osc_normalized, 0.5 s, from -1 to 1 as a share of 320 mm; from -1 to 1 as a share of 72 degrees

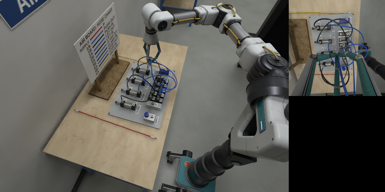R 523 -377 1136, 0 0 -100, -84 55 0, 3, tips 0 -6 200, 7 4 200, -8 5 200. Base. Camera 330 331 1841, 18 -53 -83, -95 -31 -1

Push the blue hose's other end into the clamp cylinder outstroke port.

[0.091, 0.401, -0.094, 0.000, 0.007, 0.410, 1.00, 0.000, -0.008, 0.003, 0.007, 0.005, 0.003, -0.008, 0.004, 0.004, 0.000, 0.000, 0.000]
